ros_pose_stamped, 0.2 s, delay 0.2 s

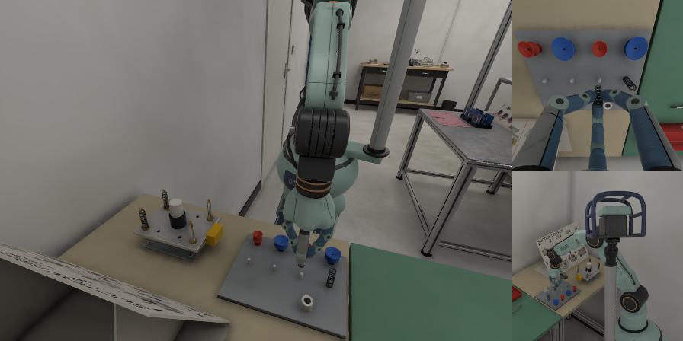R 484 179 90, 1 1 -100, 26 96 1, 8, tips 0 -11 146, 11 7 146, -11 6 145. Base. Camera 839 289 469, -74 -47 -48, -55 84 2
pose: {position: {x: 0.4844, y: 0.1795, z: 0.0897}, orientation: {x: 0.133, y: 0.991, z: 0.005, w: 0.004}}
gripper: {position: 0.0082}
thumb: {thumb_x: 0.0000, thumb_y: -0.0110, thumb_z: 0.1460}
index: {index_x: 0.0110, index_y: 0.0067, index_z: 0.1461}
middle: {middle_x: -0.0108, middle_y: 0.0062, middle_z: 0.1455}
base: {forward: 0.0000, left: 0.0000, turn_left: 0.000}

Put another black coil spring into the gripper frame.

pose: {position: {x: 0.5079, y: 0.1076, z: 0.1485}, orientation: {x: 0.133, y: 0.991, z: -0.001, w: 0.003}}
gripper: {position: 0.0000}
thumb: {thumb_x: 0.0000, thumb_y: -0.0010, thumb_z: 0.1410}
index: {index_x: -0.0019, index_y: -0.0013, index_z: 0.1384}
middle: {middle_x: 0.0000, middle_y: 0.0004, middle_z: 0.1397}
base: {forward: -0.0001, left: 0.0002, turn_left: 0.000}
